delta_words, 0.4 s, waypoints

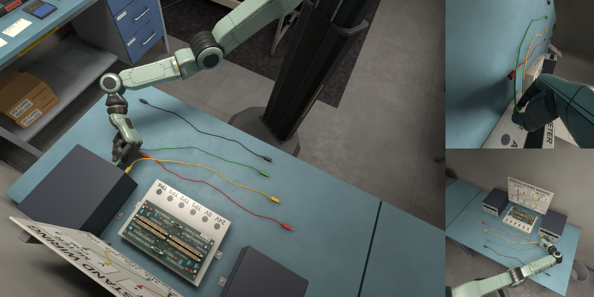R -345 767 319, -46 53 -71, 87 12 -47, 0, tips 21 44 148, 22 70 151, 8 54 77, -14 52 67. Base. Camera 816, 4 90 44, 100 -4 0

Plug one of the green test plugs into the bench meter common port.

R left 5 down 1 near 8 cw 1t503529488i506470486m500500501r500500500 B500500500
